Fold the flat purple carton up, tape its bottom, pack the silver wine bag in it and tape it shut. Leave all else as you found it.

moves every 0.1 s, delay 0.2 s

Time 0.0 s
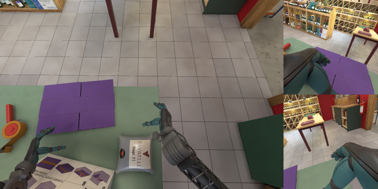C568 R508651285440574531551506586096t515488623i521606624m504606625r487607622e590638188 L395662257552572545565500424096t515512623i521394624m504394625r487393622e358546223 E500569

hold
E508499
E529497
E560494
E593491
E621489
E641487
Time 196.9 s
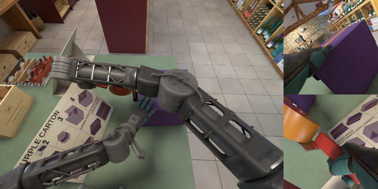C557 R438617356495540591489591460000t533578587i520598625m506544580r493521569e527574303 L500640306515593533460536415029t555396574i526357597m504347602r482356598e399597232 E475558

R511477499501499516500 Li500502502m500515514
R510478499500499517500 Lm501514514
R511478499500499517500
R512478500500499517500e537502508
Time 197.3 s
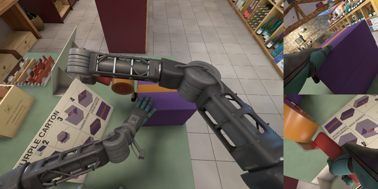C557 R443607356483535592466586461000t533578587i521598625m506544580r493521569e544575311 L500640306515593533460536416029t555396574i526357598m504347603r482356598e399597232 E475558

R511479500500499516500e534502506 Lm501515513
R512479500500499516500e533504504 Li501501500m501515514r501501501
R513480499500499515500 Lm501515513
R516481499500500513500 Li501501500m501513512
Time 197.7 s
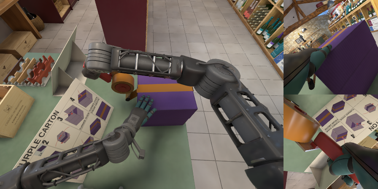C557 R446599356474529592447576461000t533578587i521598625m506544580r492521569e556576313 L500639306515593533460536416029t555396574i526358598m504347603r482356598e399597232 E475558

R517484500499500512500 L499510498i501501499
R518484500499500511500 Li500500499
R519485500499500511500 Li500500498m501513512
R520486499500500512500 Li500499497r500500501
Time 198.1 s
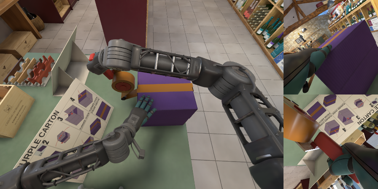C557 R453591357468523592432562461000t533578587i521598625m506544580r492521570e569579314 L500640306515593533460536415029t555396574i527357598m504347603r483356598e399597232 E475558

R521489499500500512500 Li501499496
R521491500499500512500 Li501498495m501513512r500501501
R520494500499500512500 Li501498495r500501501
R517498500499500511500 Li500499497
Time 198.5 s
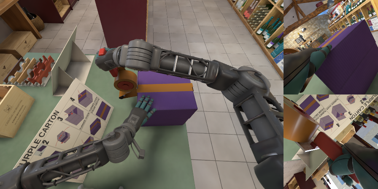C557 R462585356464516592422548461000t533578587i521598625m506544580r492521570e581582312 L500640306515593532460536415030t555396574i527356596m505346601r483354597e399597232 E475558

R508501500499500508500 Li499500501m500514513
R499503500499500505500 Li499500502r500501500
R493504499 Lr500502501
R493504499500500500500 Li500502503r500501500
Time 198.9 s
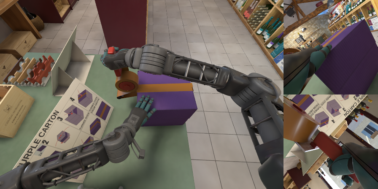C557 R467585357462511592415535461000t533578587i521598625m506544580r492522570e591587308 L500640306514593532461535415031t555396574i527355593m504346601r482355598e399597232 E475558

R496502499500500500500 Lr500501499
Lr500500499
Lr500500499
Li500501501r500500497
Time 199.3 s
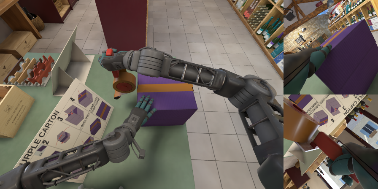C557 R465586357462510592415534461000t533578587i521598625m506544580r492522570e590589308 L500640306514594532460535415030t555396574i527356596m504346602r483355598e399597232 E475558

R500499500 L500507498i500501502r500499496
R504493501497501500500 L499501498r499499496
R510484502495501501500 L496493499495499500500m501515514
R518471503492502501500 L487484500496498497500r500501503
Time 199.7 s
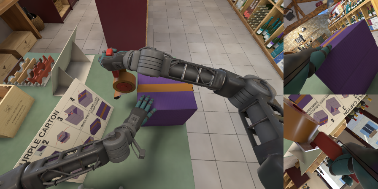C557 R465585357462511592414534461000t533578587i521598625m506544580r492522570e590588309 L500639305514594531460534415030t555396574i527356597m504347602r482354595e399597233 E475558

R524461505489504502500 L476479501498496494500i500500499m499512510r501503505
R527456507488504503500 L464479503500493490500m498507506r501502504e475492472
R530457510487504503500 L455483503501491486500m499492494e472496461
R533466516488506504500 L451487503502490484500m499486488e473500454
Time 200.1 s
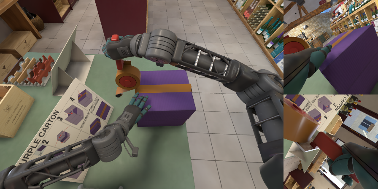C557 R473573359466520592412526461000t533578587i521598625m506544580r492522570e594583309 L493633305519593530466535413022t555396574i527357598m505361615r482356597e394594229 E475558

R535479522489508505500 L449489503503490484500m500487488e477501453
R538493531491509506500 L447491503502490484500
R539503536492509506500e523499489 L449489504503490484500m500498497r498501501
R540507539493510507500 L450489504503489484500
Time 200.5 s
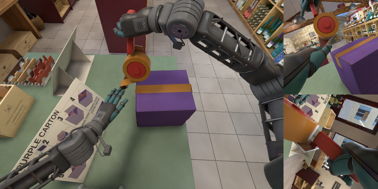C557 R490561368473533591406512468000t533578587i521598625m506544580r492522570e603576306 L470626307537585538491544411029t555396574i527357596m505347603r483355597e381593206 E475558

R540507538493511508500 L450489504503489484500
R540508538492511508500 L450490503503490484500
R539507538492510508500 L450490503503490484500
R540506538493510508500 L452490503503491484500
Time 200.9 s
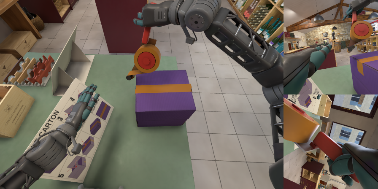C557 R506564383482538591402500481000t533578587i521598625m506544580r492522569e609576303 L451621309548574547513547413029t555396574i527357596m504347602r482356598e378593193 E475558

R540507538493511508500 L457490503503492486500
R540507539493511508500 L467493503502493490500
R539506539493510509500 L479496502501495493500
R540506539492510508500 L490498502
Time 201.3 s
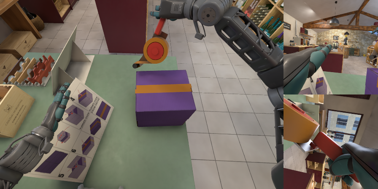C557 R524568399491545589401487497000t533578587i521598625m506544580r492522569e613578300 L432617310556561556534545417029t555396574i527357596m504347602r482356598e377593181 E475558

R540506538492511508500e496499502 L497499501
R539506538493511509500e494499503
R539508537493510509500e491499505
R536514529492510509500
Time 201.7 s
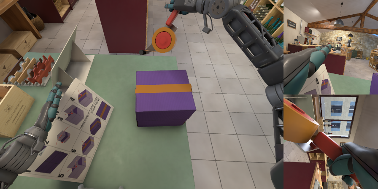C557 R541572416499552585404475514000t533578587i521598625m506544580r492522569e612578301 L428616311557558558539544419029t555396574i527357596m504347602r482356598e377594179 E475558

R531522519492511509500
R525535506491510509500 L501500500500500499500
R521543496491510509500
R519548490491510510500 L500500500
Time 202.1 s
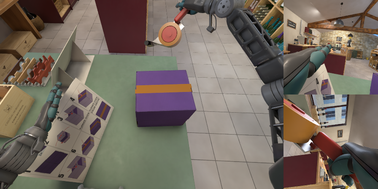C557 R557583426504562578412465533000t533578587i521598625m506544580r492522569e610580301 L428616311557558558539544419029t555396574i527357596m504347602r482356598e377594179 E475558

R517549488491510511500
R517550487491510511500
R516550487491510511500
R517550488490510511500
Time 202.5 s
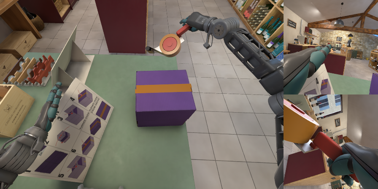C557 R566605421506571570424458549000t533578587i521598625m506544580r492522569e618584294 L428616311557557558539544419029t555396574i527357596m504347602r482356598e377594179 E475558

R517549488490509511500
R517549488491509511500
R517549488491510510500
R517549488491510511500
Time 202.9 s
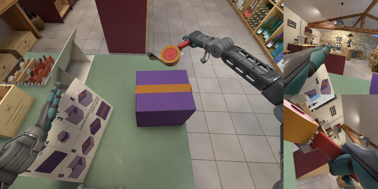C557 R572624416505579561436455562000t532578587i521598625m506544580r492522569e622587290 L428616311557557558539544419029t555396574i527357596m504347602r482356598e377594179 E475558

R517549488491510511500r500500497
R517550488491510511500r500500496
R517550488491510511500r500500495
R517550488491510511500
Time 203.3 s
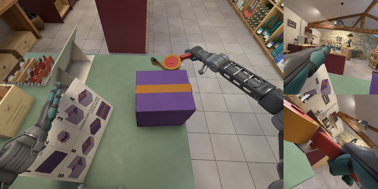C557 R581650409502587550454456577000t532578587i521598625m506544580r492522568e623596285 L428616311557557558539544419029t555396574i527357596m505347602r482356598e377594179 E475558

R518549489492509510500
R516547490492509509500
R513544491493508508500
R508538494496505506500
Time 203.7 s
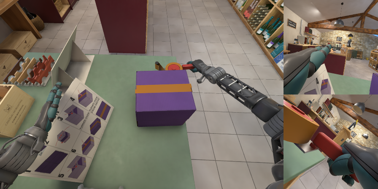C557 R588672404496592539471461588000t532578587i521598625m506544580r492522567e620604283 L428616311557557558539544419029t555396574i527357596m504347602r482356598e377594179 E475558

R505532497498502504500
R502527499499501503500
R501523500499501502500
R500517499
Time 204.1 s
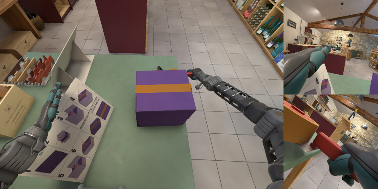C557 R591686402494593536477463590000t532578587i521598625m506544580r492522567e617607285 L428616311557557558539544419029t555396574i527357596m504347602r482356598e377594179 E475558

R500510499
R500504500
hold
hold
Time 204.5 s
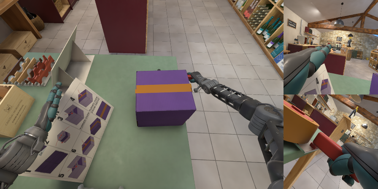C557 R591693402494593536477464590000t532578587i521598625m506544580r492522567e612606289 L428616311557557558539544419029t555396574i527357596m505347602r482356598e378594179 E475558

R499498498
R499498498500500501500
hold
hold
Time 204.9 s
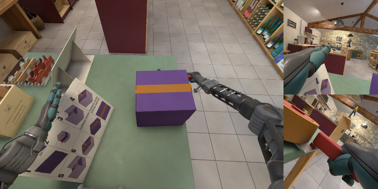C557 R591693402494593536477464590000t532578587i521598625m506544580r492522567e611606290 L428616311557557558539544419029t555396574i527357596m504347602r482356598e377594179 E475558

R499500500
R499502500
R499504499
R500506499
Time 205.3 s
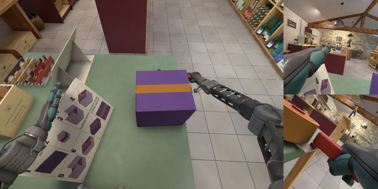C557 R591693402493593536477463590000t532578587i521598625m506544580r492522567e611606290 L428616311557557558539544419029t555396574i527357596m504347602r482356598e377594179 E475558

R500505499
R500504499
hold
hold
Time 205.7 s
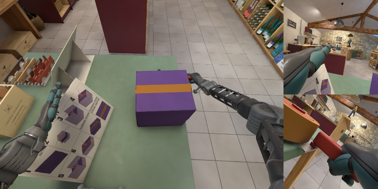C557 R591695402492593537478462590000t533578587i521598625m506544580r492522568e609606291 L428616311557557558539544419029t555396574i527357596m504347602r482356598e377594179 E475558

R499504499500500498500t499512481
Rt501510494i500504499m500502502r500500498
Rt502483527i500516494m499513519r499505515
Rt493430539i500525487m498547534r496531542
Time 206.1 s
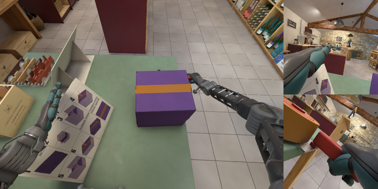C557 R591695402493592538478462590000t533578587i521598625m506544580r492522568e609607291 L428616311557557558539544419029t555396574i527357596m504347602r482356598e377594178 E475558

Rt485398518i500523486m498569528r494571547
Rt483408498m499567511r495596524
Rt487443482i500510493r499578499
Rt494477486m500522493r501545486
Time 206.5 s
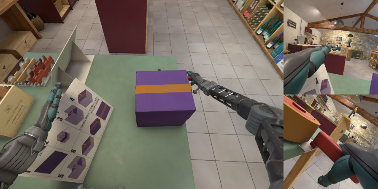C557 R591695402493593537478462590093t525502625i521623612m504597616r487566616e609607290 L428616311557557558539544419029t555396574i527357596m504347602r482356598e377594179 E475558

Rr501517491
Rt499497497i500501499
hold
R499502499t499500497r500501499
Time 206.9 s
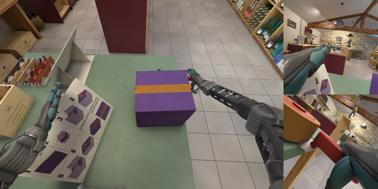C557 R591695402493593537477462590096t516464609i521630608m504630609r487630605e609607290 L428616311557557558539544419029t555396574i527357596m504347602r482356598e377594179 E475558

R499498499
R499493499
R500494499
hold
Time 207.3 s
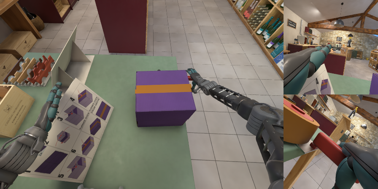C557 R591694402493593537477463590096t515464606i521630607m504630608r487631604e611607289 L428616311557557558539544419029t555396574i527357596m504347602r482356598e377594179 E475558

R500499500500500500500
hold
hold
R501497500
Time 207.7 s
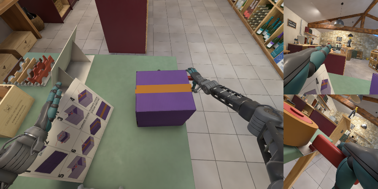C557 R591693402494593537478463590096t515464606i521630607m504630608r487631604e612608288 L428616311557557558539544419029t555396574i527357596m504347602r482356598e377594179 E475558

R501492501
R500482501
R500473500
R500466500
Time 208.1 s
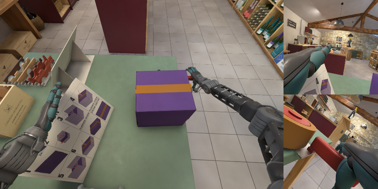C557 R591691402494593537478463590096t515464606i521630607m504630608r487631604e612608288 L428616311557557558539544419029t555396574i527357596m505347602r482356598e377594179 E475558

R500457500
R498450499501500502500
R495448498501501505500
R490451496500503508500
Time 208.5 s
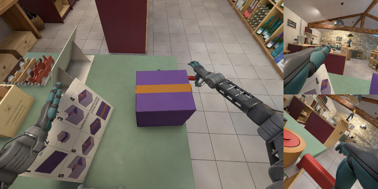C557 R591674402493593537478463590096t515464606i521630607m504630608r487631604e619607282 L428616311557557558539544419029t555396574i527357596m504347602r482356598e377594179 E475558

R485452495499505511500
R482453494500506514500
R480453494500507515500
R481454493500506516500
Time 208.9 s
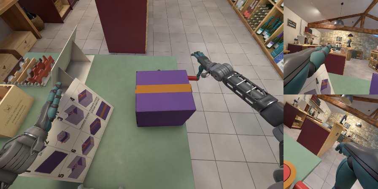C557 R586653401483591538489460591096t515464606i521630607m504630608r487631604e626602277 L428616311557557558539544419029t555396574i527357596m504347602r482356598e377594179 E475558

R481456491499505516500
R481460487498503515500
R480466480497499514500
R480471473495494513500
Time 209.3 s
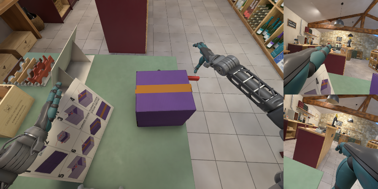C557 R576631397464584540508461592096t515464606i521630607m504630608r487631604e630600273 L428616311557557558539544419029t555396574i527357596m504347602r482356598e377594179 E475558

R480476468494490512500
R479478465494488512500
R478479464494488513500
R480480464494488513500
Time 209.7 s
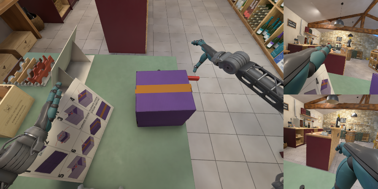C557 R568621385447579530506468594096t515464606i521630607m504630608r487631604e636592269 L428616311558557558539544419029t555396574i527357596m505347602r482356598e377594179 E475558

R482481467494488512500
R485483471495490510500
R489487479496493508500
R493493487497495505500
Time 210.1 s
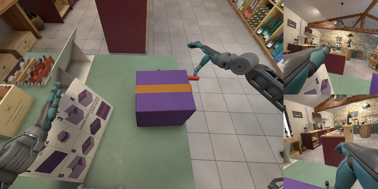C557 R559610369429569513494476597096t515464606i521630607m504630608r487631604e639594261 L428616311557557558539544419029t555396574i527357596m505347602r482356598e377594179 E475558

R496496495
R499499499
hold
hold
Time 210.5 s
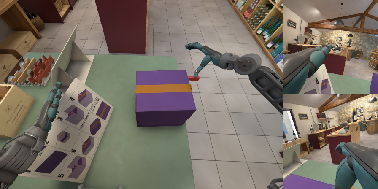C557 R556608365425566508491479597096t515464606i521630607m504630608r487631604e638596260 L428616311557557558539544419029t555396574i527357596m504347602r482356598e377594179 E475558

Lt501501500i500500501
Lt518514505i499502503m500501501
Lt531543520i497507506m500504502r501502502
Lt519577535i495509507m500515506r503507505
Lt481600537i495511507m500520505r504509505
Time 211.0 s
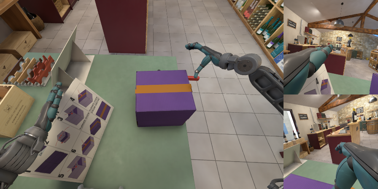C557 R556608365425566508491479597096t515464606i521630607m504630608r487631604e638597260 L428616311557557558539544419035t564402577i526358598m505348602r482356598e377594179 E475558

Lt437601517m499514502r504508503
Lt438569499
Lt460537489m500503500r501504501
Lt484514491
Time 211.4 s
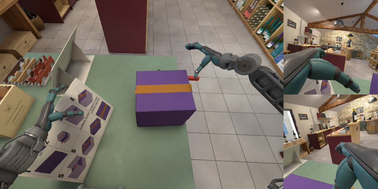C557 R556608365425566508491479597096t515464606i521630607m504630608r487631604e638597260 L428616311557557558539544419096t543513618i521369606m504367608r487365603e377594179 E475558

Lt498505495
Lt496501497
Lt498500499e503509498
Le506516497
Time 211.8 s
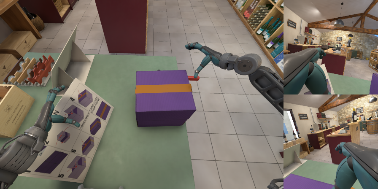C557 R556608365425566508491479597096t515464606i521630607m504630608r487631604e638597260 L428616311557557558539544419096t517536607i521370606m504370608r487369604e377594179 E475558

Le508519497
Le509520497
Le510522497
Le512523498
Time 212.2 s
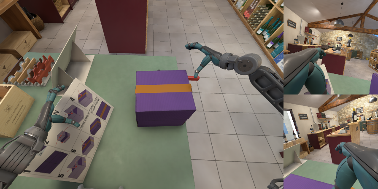C557 R556608365425566508491479597096t515464606i521630607m504630608r487631604e638597260 L428616311558557558539543419096t515536606i521370607m504370608r487369604e379599178 E475558

L501500500e514525498
Le517527499
Le520530500
Le524532501
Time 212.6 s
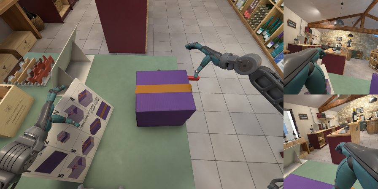C557 R556608365425566508491479597096t515464606i521630607m504630608r487631604e638597260 L428616311557557558539543419096t515536606i521370607m504370608r487369604e384609176 E475558

Le528534503
Le533535505
Le538536508
Le543535511
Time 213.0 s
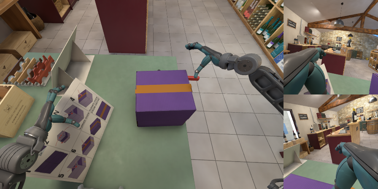C557 R556608365425566508491479597096t515464606i521630607m504630608r487631604e638597260 L428616311557557558539543419096t515536606i521370607m504370608r487369604e398626177 E475558

Le546532514
Le537523512
hold
hold
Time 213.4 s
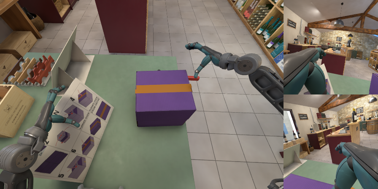C557 R557608365425566508491479597096t515464606i521630607m504630608r487631604e638597260 L428616311558557558539543419096t515536606i521370607m504370608r487369604e415639182 E475558

hold
hold
hold
B500500493
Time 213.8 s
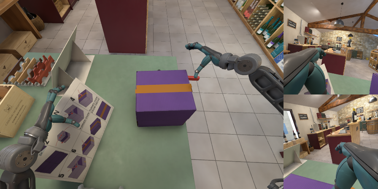C557 R556608365425566508491479597096t515464606i521630607m504630608r487631604e638597260 L428616311557557559539543419096t515536606i521370607m504370608r487369604e416639182 E475558

B500500479
B500500462
B500500449
B500500439
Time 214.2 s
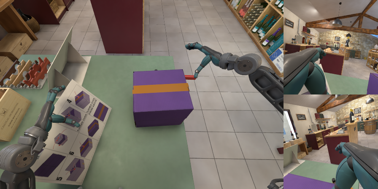C557 R556608365425566508491479597096t515464606i521630607m504630608r487631604e637597262 L428616311557557559539543419096t515536606i521370607m504370608r487369604e417639181 E475558

B500500432
B500500429
B500500431
B500500438
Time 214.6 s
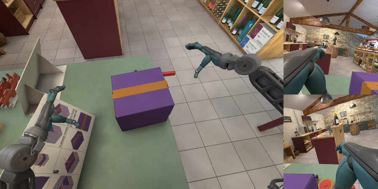C557 R557608365425566508491479597096t515464606i521630607m504630608r487631604e638597260 L428616311557557558539543419096t515536606i521370607m504370608r487369604e416639182 E475558

B500500448
B500500461
B500500476
hold
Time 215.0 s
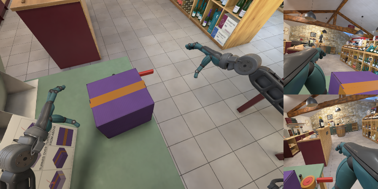C557 R557608365425566508491479597096t515464606i521630607m504630608r487631604e637597262 L428616311557557558539543419096t515536606i521370607m504370608r487369604e416639181 E475558

hold
hold
hold
hold
